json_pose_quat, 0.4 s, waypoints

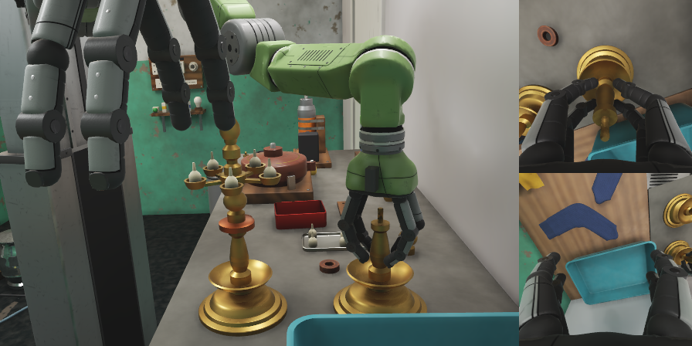R 385 -513 342, 0 0 -100, 0 100 0, 126, tips 18 -74 147, 18 74 147, -18 74 147, -18 -74 147. L 500 -127 93, 0 0 -100, 97 -23 0, 20, tips 18 18 147, 18 -18 146, -18 -18 147, -18 18 146. Base. Camera 540 -766 391, -31 91 -27, 95 31 -6
{"right": {"position": [0.385, -0.513, 0.342], "rotation": [0.000, 0.000, 1.000, -0.001], "gripper": 0.126, "thumb": [0.018, -0.074, 0.147], "index": [0.018, 0.074, 0.147], "middle": [-0.018, 0.074, 0.147], "ring": [-0.018, -0.074, 0.147]}, "left": {"position": [0.500, -0.127, 0.093], "rotation": [0.001, 0.784, 0.621, 0.000], "gripper": 0.020, "thumb": [0.018, 0.018, 0.147], "index": [0.018, -0.018, 0.146], "middle": [-0.018, -0.018, 0.147], "ring": [-0.018, 0.018, 0.146]}, "base": [0.000, 0.000, 0.000]}

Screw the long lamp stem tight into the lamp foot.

{"left": {"position": [0.500, -0.126, 0.093], "rotation": [0.000, 0.439, 0.898, -0.002], "index": [0.018, -0.019, 0.146], "ring": [-0.018, 0.019, 0.146]}}
